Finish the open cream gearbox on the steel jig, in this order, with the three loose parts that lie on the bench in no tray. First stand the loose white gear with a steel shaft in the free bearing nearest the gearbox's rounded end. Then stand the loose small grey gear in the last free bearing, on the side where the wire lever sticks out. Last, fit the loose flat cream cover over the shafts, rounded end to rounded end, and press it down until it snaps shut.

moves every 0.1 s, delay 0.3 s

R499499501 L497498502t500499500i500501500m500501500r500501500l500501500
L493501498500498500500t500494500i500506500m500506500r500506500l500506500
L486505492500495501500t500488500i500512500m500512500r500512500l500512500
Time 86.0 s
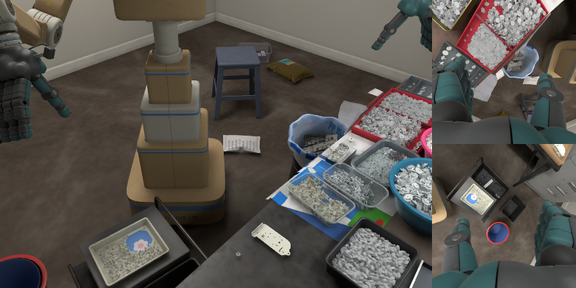C539 R392623425523591465475470408156t500404681i543593684m514593684r486593684l457593684e364600520 L670620535499600500400499498156t500597680i543407683m514407683r486407683l457407683e602543582

R499498501 L478510484501491502500t500488500i500512500m500512500r500512500l500512500
L472514476502488503500t500490500i500511500m500511500r500511500l500511500
L469514471502486503500t500490499i500511500m500511500r500511500l500511500
L467513468502486502500t500490499i500511500m500511500r500511500l500511500
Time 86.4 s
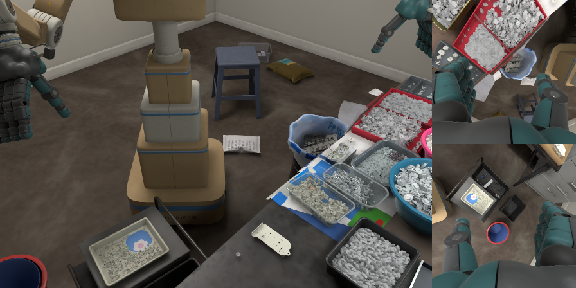C539 R392623424522591465475470408156t500404681i543593684m514593684r486593684l457593684e364600520 L666622532498600501400498493148t500589681i543415684m514415684r486415684l457415684e602544582

L466510467502486501500t500490500i500511500m500511500r500511500l500511500
L466507466501486501500t500489500i500511500m500511500r500511500l500511500
L468503465500486500500t500489500i500511500m500511500r500511500l500511500
L468501464500486499500t500489500i500511500m500511500r500511500l500511500
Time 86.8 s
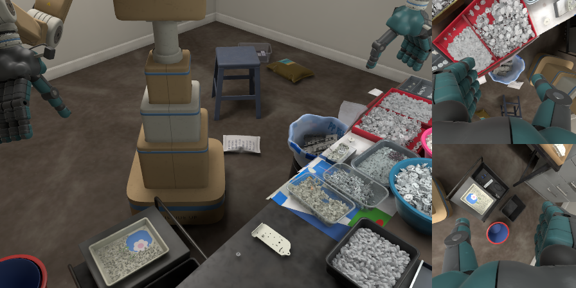C539 R392623424522591465476470408156t500404681i543593684m514593684r486593684l457593684e364600520 L655628520494600503403495475125t500579681i543427684m514427684r486427684l457427684e601552578

L468498464500486498500t500489500i500511500m500511500r500511500l500511500
L468496464500486498500t500489500i500511500m500511500r500511500l500511500
L469493464499486498500t500489500i500512500m500512500r500512500l500512500
L469491464498486497500t500489500i500512500m500512500r500512500l500512500
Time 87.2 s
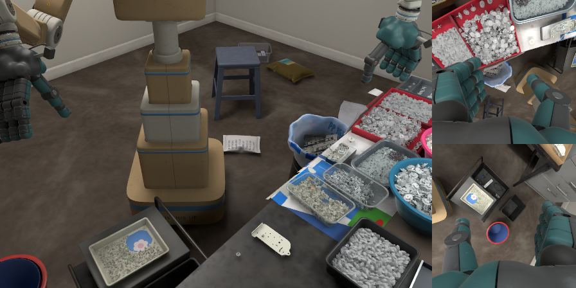C539 R392623424522591465475470408156t500404681i543593684m514593684r486593684l457593684e364601520 L640631502494600504412497452098t500566681i543442684m514442684r486442684l457442684e599559571

L473490469497487497500t500489500i500512500m500512500r500512500l500512500
L478490475498490497500t500489500i500512500m500512500r500512500l500512500
L485492485498494498500t500488500i500513500m500513500r500513500l500513500
L493495495t500488499i500513499m500513499r500513499l500513499
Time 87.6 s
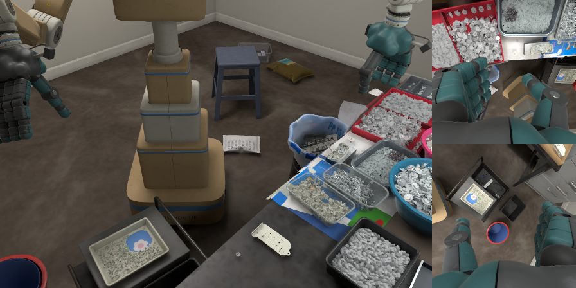C539 R392623424522591465476470408156t500404681i543593684m514593684r486593684l457593684e364601520 L627629485498600502425500434073t500555681i543456684m514456684r486456684l457456684e596566562

Lt500488500i500506500m500506500r500506500l500506500
Lt500487500i500506500m500506500r500506500l500506500
Lt500488500
Lt500497499
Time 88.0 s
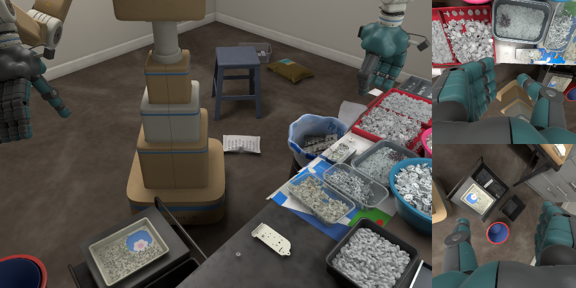C539 R392623424522591465475470408156t500404681i543593684m514593684r486593684l457593684e364601521 L622626479501600500430500428046t500543681i543471684m514471684r486471684l457471684e594568558

Lt500488496i500507498m500507498r500507498l500507498
L498497503t500495500i500501500m500501500r500501500l500501500
L498496504t500492498i500503499m500503499r500503499l500503499
Lt500486496i500505499m500505499r500505499l500505499
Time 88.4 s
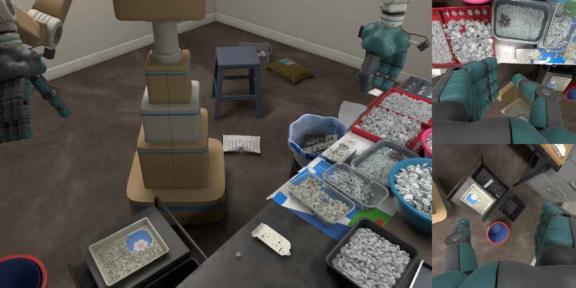C539 R392623424522591465475470408156t500404681i543593684m514593684r486593684l457593684e364601521 L622627480500600500430500428032t500533681i543475684m514475684r486475684l457475684e594568558

Lt500501500i500499500m500499500r500499500l500499500
L498498501t500503502i500497501m500497501r500497501l500497501
hold
R499501501 L498500501
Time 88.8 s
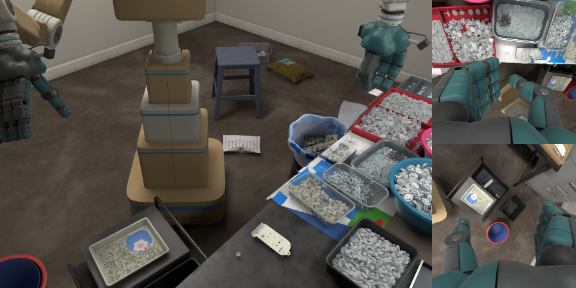C539 R392623424522591465475470408156t500404681i543593684m514593684r486593684l457593684e364601520 L622626480500600500430500428016t500522678i543480683m514480683r486480683l457480683e594567559

R499506502e503506497 L499504502e497510492
R499512502e503513497 L499511502500499500500i500499500m500499500r500499500l500499500e497517493
R499519501e503518497 L499518502e497522493
R499523500e503520498 L499522501500500500500e496525493
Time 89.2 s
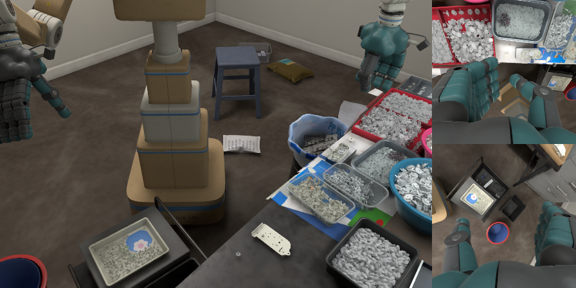C539 R392624424523591465476470408156t500404681i543593684m514593684r486593684l457593684e364601521 L622627480500600500430500429024t500527680i543477684m514477684r486477684l457477684e594568559

R499523501e503521498 L499522502e497525494
R499520502e502520497 L499519502e498524494
R499519502e502520497 L499518502e498523494
R499520502e502520497 L499519502e498524494
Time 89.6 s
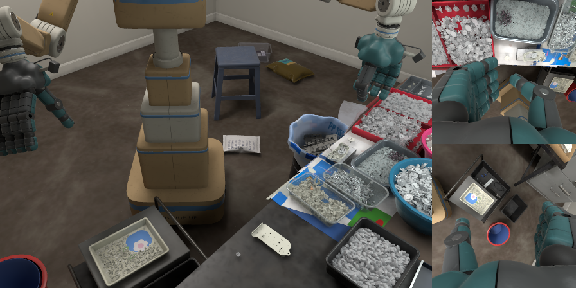C539 R392634424523591465475470408156t500404681i543593684m514593684r486593684l457593684e364608521 L622636480500600500430500428025t500527680i543476684m514476684r486476684l457476684e594575559

R499519501e502520496 L499519501e498523494
R499519501e502519495 L499518501e498523494
R499518501e502519495 L499517501e498522494
R499517501e502519495 L499517502e499522494
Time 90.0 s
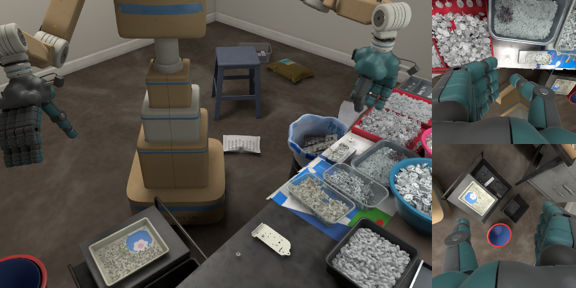C539 R392643425523591465475470408156t500404681i543593684m514593684r486593684l457593684e364618521 L622646480500600500430500428025t500527680i543476684m514476684r486476684l457476684e594584559

R499518501e502519496 L499518502e498523495
R499519501e502519496 L499517502e498522494
R499518501e502519496 L499517502e499522494
R499515501e501518495 L499515502e499520495
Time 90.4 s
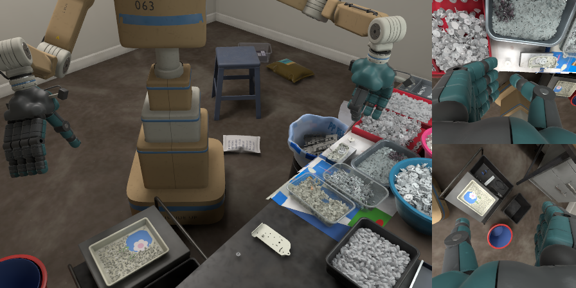C539 R392652425522591465476470408156t500404681i543593684m514593684r486593684l457593684e364627521 L622654480500600500430500428025t500527680i543476684m514476684r486476684l457476684e595593559

R499511501e500517493 L499511502e500518495
L499503501
hold
hold
